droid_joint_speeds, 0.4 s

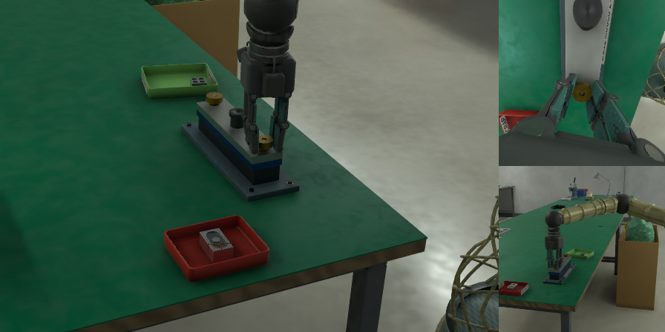R joints 102 18 81 89 102 84 -21, 765 91 93, 0 1 -100, -100 -1 0, 29. Torso joints 461. Base. Camera 1086 1313 716, -21 -86 -47, -98 21 4

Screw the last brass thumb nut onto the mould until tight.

[0.10, -0.02, -0.13, 0.00, 0.09, -0.08, 1.97, 1.00, -0.001, 0.000, 0.000, 0.000]
